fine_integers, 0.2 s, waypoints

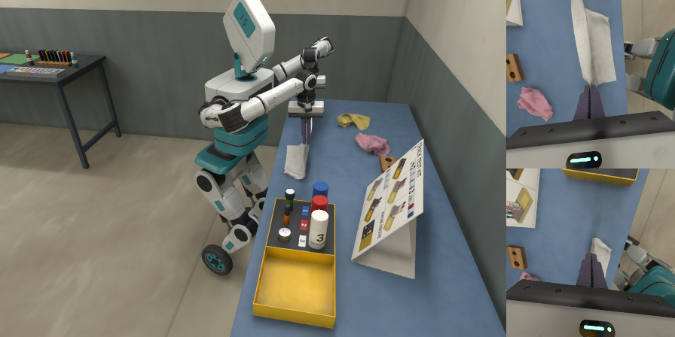R 431 -127 197, 3 11 -99, -93 -36 -7, 2. L 342 111 197, 10 -6 -99, -93 -35 -7, 2. Base. Camera 886 -1249 888, -44 70 -57, 85 53 -1
43111,-12680,19686,-25004,17163,498,229,34194,11124,19747,-25740,17860,-1853,246,0,0,0

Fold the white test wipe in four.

41022,-13213,22128,-24914,17123,626,424,32009,10461,22154,-25813,17739,-1941,560,-2,-3,0
